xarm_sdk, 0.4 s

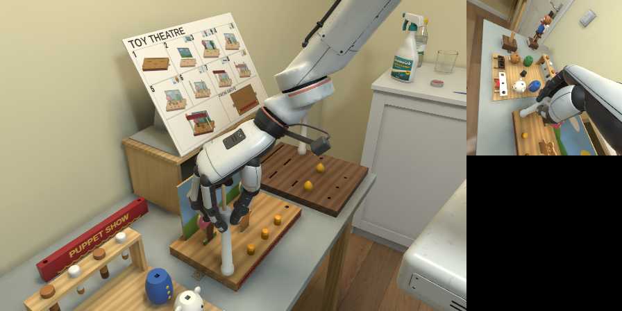R 481 264 150, 7 1 -100, 49 87 5, 7, tips 21 50 176, 34 76 178, 8 81 178, -15 61 79, -31 60 72. Base. Camera 73 630 610, 62 -60 -50, -70 -71 -2
arm.set_servo_cartesian([480.6, 263.9, 150.4, 177.3, 3.1, 150.4])
arm.set_gripper_position(44)
arm.move_thumb(20.8, 50.0, 176.1)
arm.move_index(34.0, 75.9, 178.0)
arm.move_middle(7.7, 80.9, 177.5)
arm.move_ring(-14.7, 61.1, 78.8)
arm.move_little(-31.4, 59.9, 71.8)
base.move(0.0, 0.0, 0.0)

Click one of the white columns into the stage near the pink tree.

arm.set_servo_cartesian([481.5, 264.1, 152.1, 177.2, 3.2, 150.4])
arm.set_gripper_position(72)
arm.move_thumb(20.9, 47.5, 176.1)
arm.move_index(34.8, 78.7, 178.2)
arm.move_middle(7.7, 83.8, 177.6)
arm.move_ring(-14.2, 60.8, 79.1)
arm.move_little(-31.4, 59.9, 72.8)
